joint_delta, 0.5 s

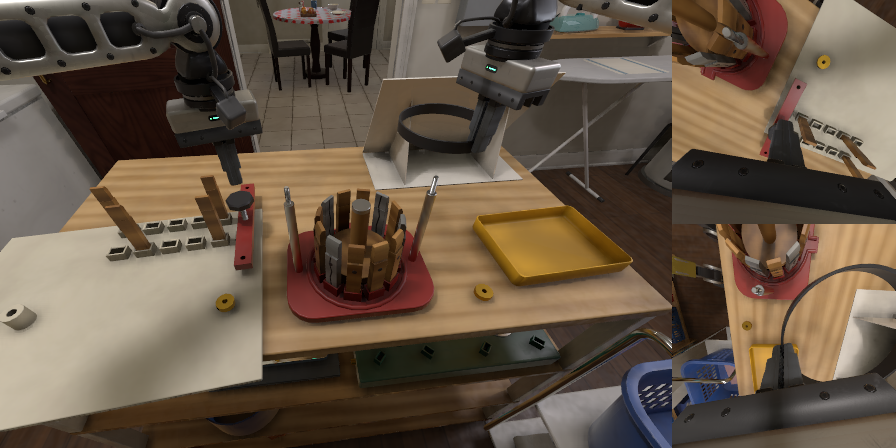R joints 107 27 -97 66 -76 97 -78, 544 -172 248, -1 0 -100, 88 47 -1, 3. L joints 107 42 -102 90 -77 89 75, 487 209 199, 1 0 -100, -46 89 -1, 0. Torso joints 476. Base. Head 5 44. Camera 122 8 462, 71 7 -70, 10 -100 0

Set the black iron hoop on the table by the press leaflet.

R417497477427453422424497 L535697489627482538435501 E501500
